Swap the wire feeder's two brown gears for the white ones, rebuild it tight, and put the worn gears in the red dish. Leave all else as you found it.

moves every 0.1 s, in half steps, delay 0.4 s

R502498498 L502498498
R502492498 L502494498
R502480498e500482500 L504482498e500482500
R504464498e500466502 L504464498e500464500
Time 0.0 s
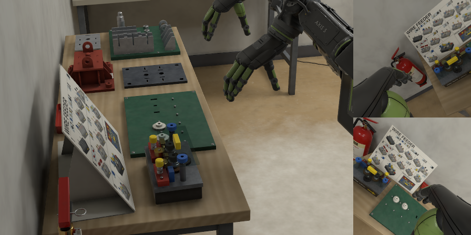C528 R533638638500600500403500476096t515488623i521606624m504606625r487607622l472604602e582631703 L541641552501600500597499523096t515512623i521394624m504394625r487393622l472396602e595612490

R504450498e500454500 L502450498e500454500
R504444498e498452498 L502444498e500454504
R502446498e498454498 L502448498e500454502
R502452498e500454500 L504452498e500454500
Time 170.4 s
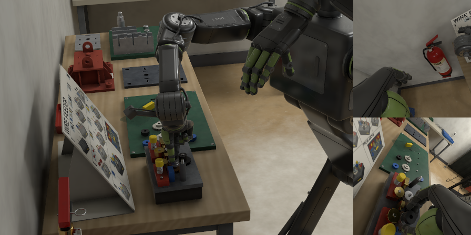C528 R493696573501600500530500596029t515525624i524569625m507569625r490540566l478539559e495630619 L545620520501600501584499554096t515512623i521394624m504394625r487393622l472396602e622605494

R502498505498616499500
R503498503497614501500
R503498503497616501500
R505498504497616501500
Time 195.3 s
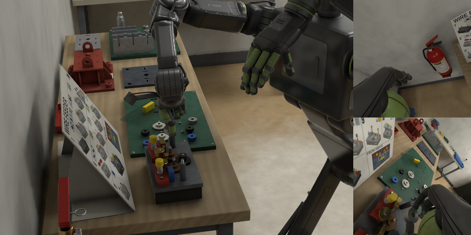C528 R491687592514599503480500598013t517527606i517566608m506543565r490540558l479540553e491614635 L545620519501600501584499554096t515512623i521394624m504394625r487393622l472396602e622605494

R498504626500498500500m500501499r500502499l500501499
R499508628502496501500e504504617
R499514628e513508617
R500522626501498498500e521520618
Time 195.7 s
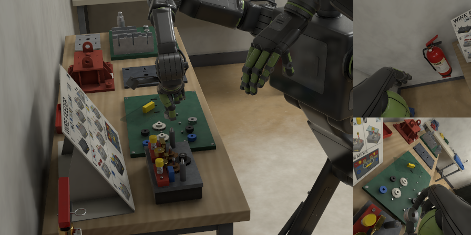C528 R491685611514599502479501598014t517527606i517566608m506544563r490541557l478541552e489610655 L545620520501600501584499554096t515512623i521394624m504394625r487393622l472396602e622605494

R501532618501498498500
R501540607502496501500
R500550590
R500558570502498501500
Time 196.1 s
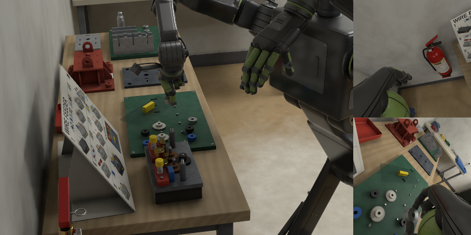C528 R490689639514599502477501597014t517527606i517566608m506545563r490542556l478541551e491613682 L545620520501600501584499554096t515512623i521394624m504394625r487393622l472396602e622605494

R501568548e511548535
R501576529e500554511
R501574513502498501500e493550501
R502564505e491542492
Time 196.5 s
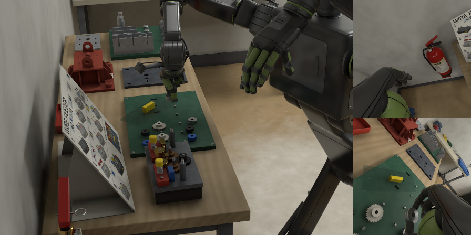C528 R490699658514599502475501597014t517527606i517566608m506545563r490542556l478541551e497622700 L545620520501600501584499554096t515512623i521394624m504394625r487393622l472396602e622605494

R504548502e492530492
R502532501
R502516501
R503506499
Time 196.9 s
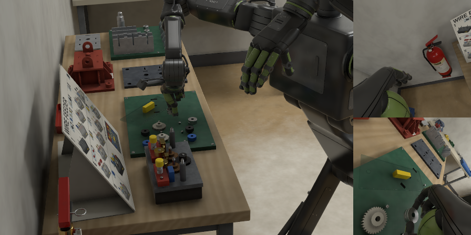C528 R490715662515599503474501597014t517527606i517566608m506545563r490542556l478541551e496632701 L545620520501600501584499554096t515512623i521394624m504394625r487393622l472396602e622605494

hold
hold
Rt500504499i501495498
Rt500501500i500498500
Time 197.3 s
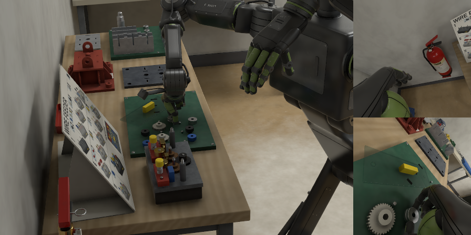C528 R490720662514599503474501597014t517527606i517566608m506545563r490542556l478541551e496635700 L545620520501600501584499554096t515512623i521394624m504394625r487393622l472396602e622605494

Rt500499500i500501500
Rt500496500i500503500
R502500501t500496501
Rt500497500
R502494501t500499500i500501500m500499502r500499502l500499501
R502478501m500499506r500499504
R503458499l501498505
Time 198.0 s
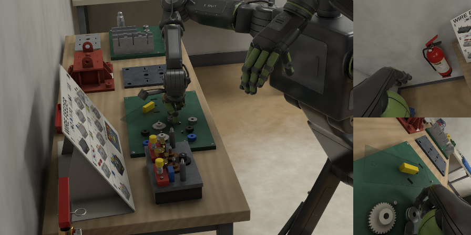C528 R490720662514599503474501597018t517524606i517569607m506545563r490542556l478541551e495635700 L545620520501600501584499554096t515512623i521394624m504394625r487393622l472396602e622605494

R503436499500496500500m500500506r500499506l501499504
R502422496500492500500m500500506
R500418485500488500500r500499505l500500502
R501424468500486500500r500500502
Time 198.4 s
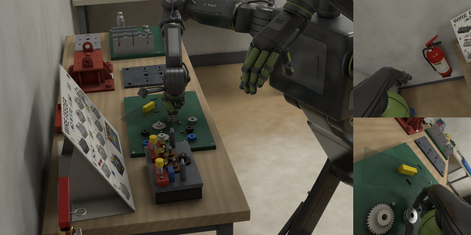C528 R490716661514599503474501597019t517523606i517570608m506544568r490541559l478540553e496634702 L545620520501600501584499554096t515512623i521394624m504394625r487393622l472396602e622605494

R499432441500482500500m500500501r500500502l500500502e476460455
R497440416501478498500
R496448394503472499500l500500502e458446397
R498460379500468500500e465440380
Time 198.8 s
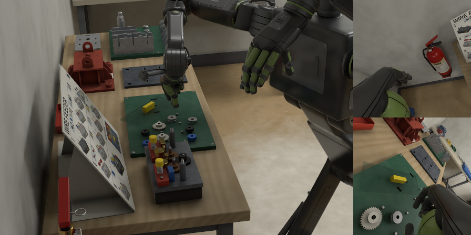C528 R490700658514599504466501594019t517523606i517570608m506544573r490540565l478539557e498629703 L545620520501600501584499554096t515512623i521394624m504394625r487393622l472396602e622605494

R497468370499464502500e476440370
R496476368500464500500e488446366
R494482367498464499500e498464373
R494486367498464499500e503482382
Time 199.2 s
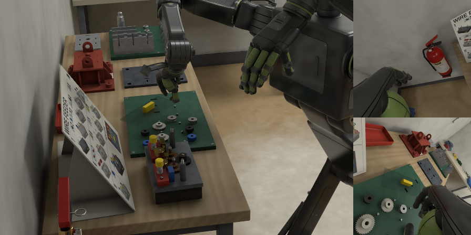C528 R489689637513599507448500586019t517523606i517570608m506544574r490540566l478539559e490618683 L545620520501600501584499554096t515512623i521394624m504394625r487393622l472396602e622605494

R495492369497464501500
R494496369497466501500
R495500380498472499500
R494504393499476502500
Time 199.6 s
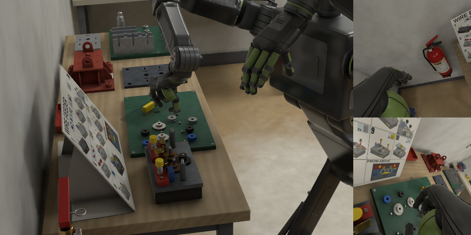C528 R488686609511599511427500569019t517523606i517570608m506544574r490540566l478539559e489610655 L545620520501600501584499554096t515512623i521394624m504394625r487393622l472396602e622605494

R495512415499480502500
R497520437497486501500
R495534465497490501500
R497544488497494501500
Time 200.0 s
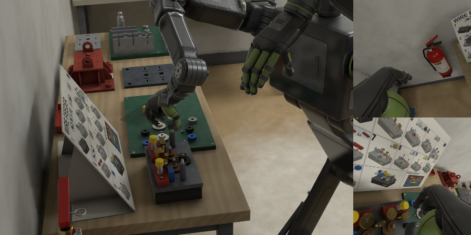C528 R487686582508599513414500551019t517523606i517570608m506544574r490540566l478539559e493612634 L545620520501600501584499554096t515512623i521394624m504394625r487393622l472396602e622605494

R498544499
R498536504e494528498
R501520503e496520500
R501506503500498500500
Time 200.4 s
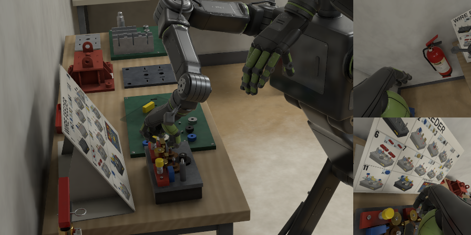C528 R486693572507599513410500544019t517523606i517570608m506544574r490540566l478539559e494617626 L545620520501600501584499554096t515512623i521394624m504394625r487393622l472396602e622605494

hold
R501498503500500500500
R500500504
R502508505
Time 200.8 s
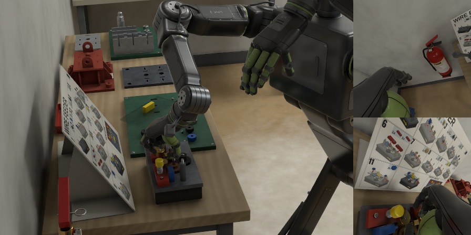C528 R486698572507599513410500544019t517523606i517570608m506544574r490540566l478539559e494621625 L545620520501600501584499554096t515512623i521394624m504394625r487393622l472396602e622605494

R502516505
R502520505
R500522504
R501520503
R499516502
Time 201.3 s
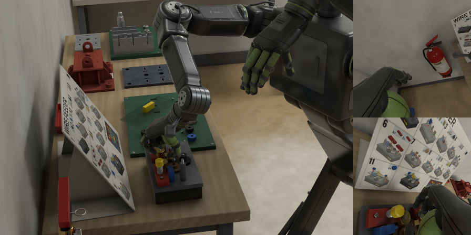C528 R486699573507599513410500544019t517523606i517570608m506544574r490540566l478539559e494622625 L545620520501600501584499554096t515512623i521394624m504394625r487393622l472396602e622605494

R501508503
R501502503
hold
hold
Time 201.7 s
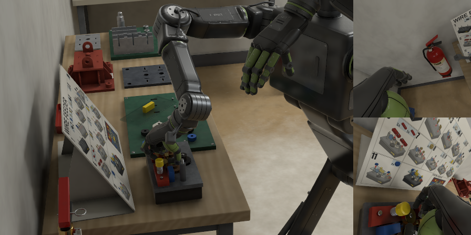C528 R486704573507599513410500544019t517523606i517570608m506544574r490540566l478539559e493624624 L545620520501600501584499554096t515512623i521394624m504394625r487393622l472396602e622605494

hold
Rt500505500i500495500
hold
Ri500495500
Rt500499500i500499500
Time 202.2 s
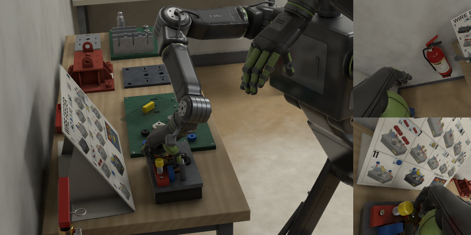C528 R486705573507599513410501544019t517523606i517570608m506544574r490540566l478539559e493625624 L545620520501600501584499554096t515512623i521394624m504394625r487393622l472396602e622605494

Rt500501499i500497499m500500499r500500499l501500499
Rt500504498i501495497m500500497r500500497l501500497
R501490503t501505498
R501476503497500501500t501506499i501493498m500500497r500500497
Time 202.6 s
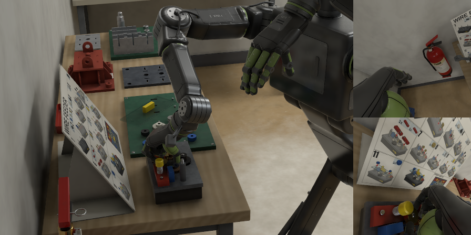C528 R486705573507599513410500544015t517526607i517567608m506544574r490540566l478539559e493625624 L545620520501600501584499554096t515512623i521394624m504394625r487393622l472396602e622605494

R501456503497502501500m500500497r500500497l500500498
R501438503500506500500t500506498m500500497l501501498
R500432504500508500500m500500497r500500497l501501498
R502440505500510500500m500500497r500500497l500501498
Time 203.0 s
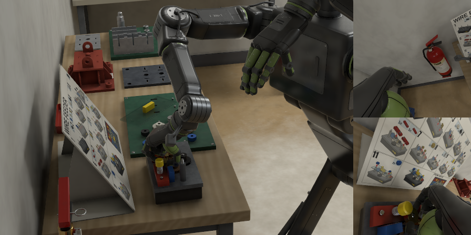C528 R486703573507599512410501544014t517526606i517566607m506544571r490540563l479539556e493623625 L545620520501600501584499554096t515512623i521394624m504394625r487393622l472396602e622605494

R503454519500510500500
R504466537500512500500m500500497r499501497l500500498e497476523
R509480560500516500500e497464536
R512488584500522500500e493466551
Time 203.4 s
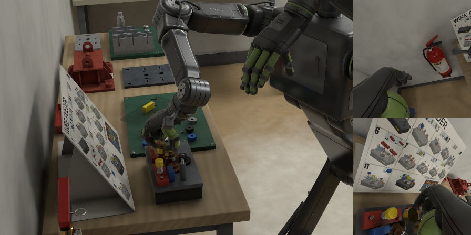C528 R486690573507599512412500548013t517527607i517566608m506544567r491540560l479541554e494617626 L545620520501600501584499554096t515512623i521394624m504394625r487393622l472396602e622605494

R516492603500530500500m500501498r500501499l500501499e485478570
R518496619499536497500e481490585
R520500631501540498500e482496597
R521504638501544498500r500502499e487500606
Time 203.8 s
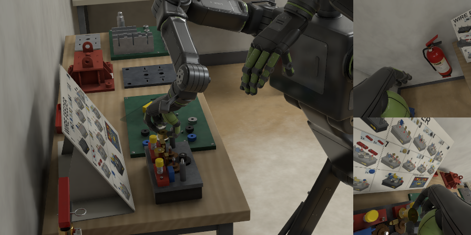C528 R488686584508599511419500558013t517527607i517566608m506544564r490541557l479541552e493610635 L545620520501600501584499554096t515512623i521394624m504394625r487393622l472396602e622605494

R520506640501548498500
R519508637501548498500
R521514638501548498500
R521520638500548500500
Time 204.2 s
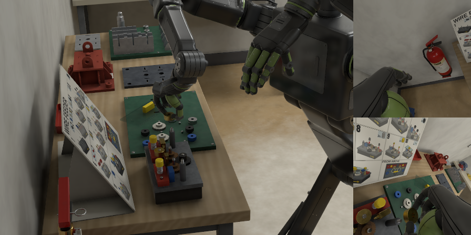C528 R492686611511599508439501579014t517527607i517566608m506545562r490542556l478542551e489608655 L545620520501600501584499554096t515512623i521394624m504394625r487393622l472396602e622605494

R522528636502546501500
R522536631503544499500
R520546620501540498500
R516556599501534498500
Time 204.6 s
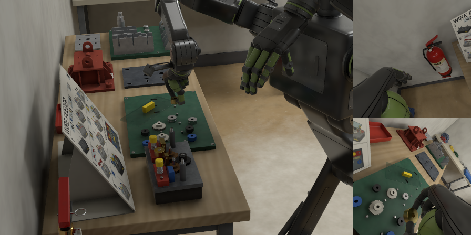C528 R496689639514599502470502595014t517527607i517566608m506545562r490543556l478542551e491613683 L545620520501600501584499554096t515512623i521394624m504394625r487393622l472396602e622605494

R513568575503528499500e542562568
R507576544502524501500e521550533
R503576523502518501500e502538505
R502568510502512501500e490528493
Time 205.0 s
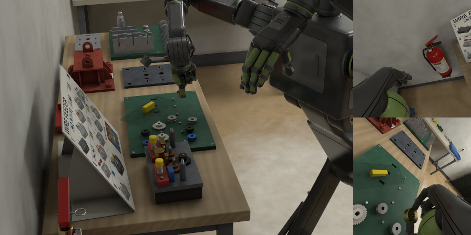C528 R500698664515599498499503600014t517527607i517566608m506545562r490543556l478542551e502626709 L545620520501600501584499554096t515512623i521394624m504394625r487393622l472396602e622605494

R502552501502508501500e486520487
R503536499
R504520502499500502500
hold
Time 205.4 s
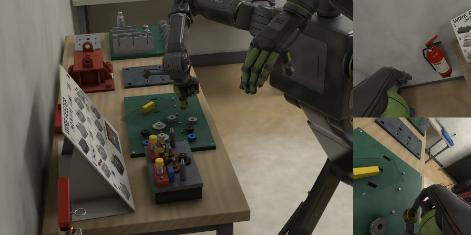C528 R501715670515599497513501599014t517527607i517566608m506545562r490543556l478542551e504635712 L545620520501600501584499554096t515512623i521394624m504394625r487393622l472396602e622605494

R502502501
R502502501
hold
Rt500503499i500496499
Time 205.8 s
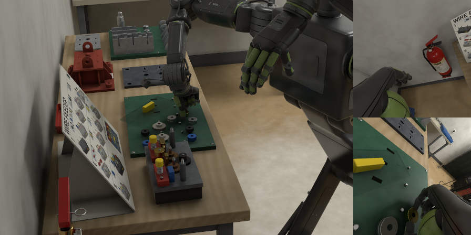C528 R501720670514599496514502599014t517527606i517566608m506545562r490543556l478542551e503637710 L545620520501600501584499554096t515512623i521394624m504394625r487393622l472396602e622605494

Rt500500501i500499500
Rt500498500i500502500
Rt500495501i500504500
hold
Rt500498500
Rm500499505r500498504l500499501
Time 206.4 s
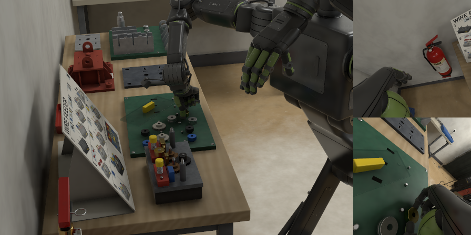C528 R500720670514599496514502599015t517526607i517567608m506545562r490543556l478542551e503637710 L545620520501600501584499554096t515512623i521394624m504394625r487393622l472396602e622605494

Rm500498507l501498505
R502488501m500498508r500498507l500499504
R502470501m500500506r500500504l500499503
R503448499500494500500m500501505r500500502l500500502
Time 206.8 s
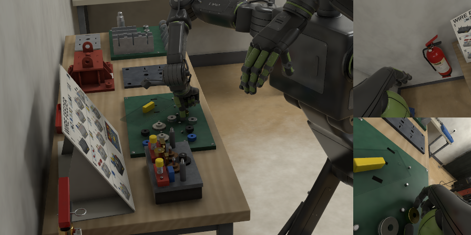C528 R501720670514599496514502599020t517523607i517570608m506545563r490543556l478541551e503637710 L545620520501600501584499554096t515512623i521394624m504394625r487393622l472396602e622605494

R503430499500484500500r500500502
R500422491501472498500l500500502
R496420479501460498500r500500502
R492426457502448496500r500500502l500500502
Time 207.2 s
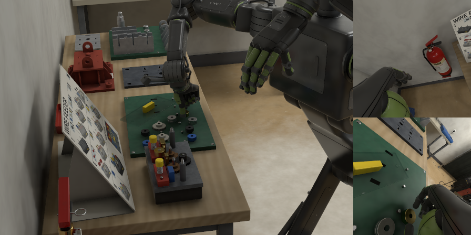C528 R500714670514599497512502599019t517523607i517570608m506543572r490541563l478540556e505636712 L545620520501600501584499554096t515512623i521394624m504394625r487393622l472396602e622605494

R487434434502438496500e457460444
R482444410502424496500r500499501e445448420
R478454390503410497500e444434397
R476464379503400497500l501499501e454434391
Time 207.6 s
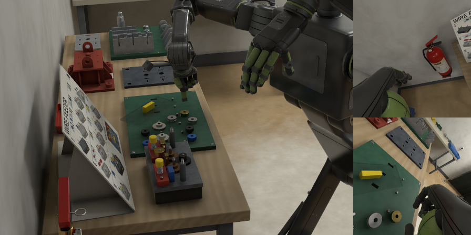C528 R499698666516599501484502599020t517523607i517570608m506544574r490541565l478540558e504633712 L545620520501600501584499554096t515512623i521394624m504394625r487393622l472396602e622605494

R478472375505398498500e465444400
R478480375505396498500e476464414
R477486377505394498500e486474433
R477490377504396500500e492482444
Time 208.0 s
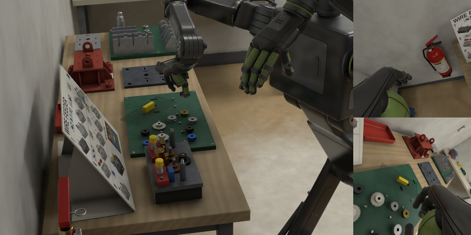C528 R494689644514598513429501570020t517523607i517570608m506544574r490540566l478539559e493620691 L545620520501600501584499554096t515512623i521394624m504394625r487393622l472396602e622605494

R476492374504398502500e490500458
R475498380504406502500e491506470
R477502392502420501500
R481508409499436502500
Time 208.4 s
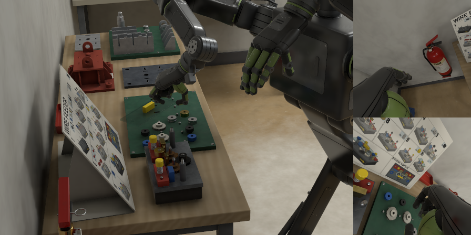C528 R489686618500597524400500500020t517523607i517570608m506544574r490540566l479539560e489613675 L545620520501600501584499554096t515512623i521394624m504394625r487393622l472396602e622605494

R485516428499450502500
R490528452499464502500
R494540478497474501500
R498544495497484501500
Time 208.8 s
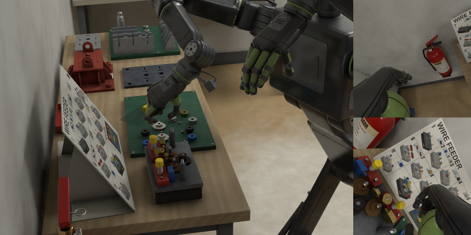C528 R484686594485596523418501443020t517523607i517570608m506544574r490540566l479539560e488614667 L545620520501600501584499554096t515512623i521394624m504394625r487393622l472396602e622605494

R499542502
R499530502
hold
hold
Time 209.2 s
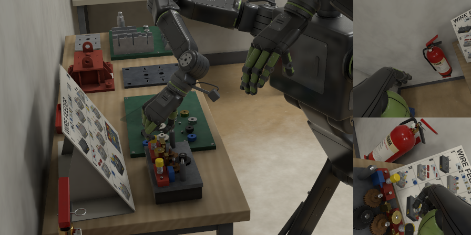C528 R483694587480596519432500427020t517523607i517570608m506544574r490540566l479539560e486619664 L545620520501600501584499554096t515512623i521394624m504394625r487393622l472396602e622605494

R501498503
hold
R503504503
R502512505
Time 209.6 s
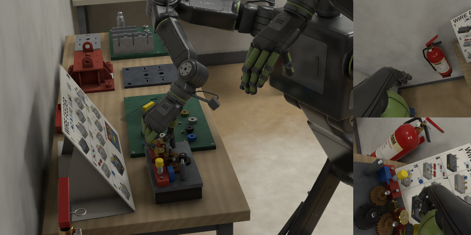C528 R483698587480596519432500427020t517523607i517570608m506544574r490540566l479539560e486621664 L545620520501600501584499554096t515512623i521394624m504394625r487393622l472396602e622605494

R502518505
R501520503
R502520501
R502518501
R501512503
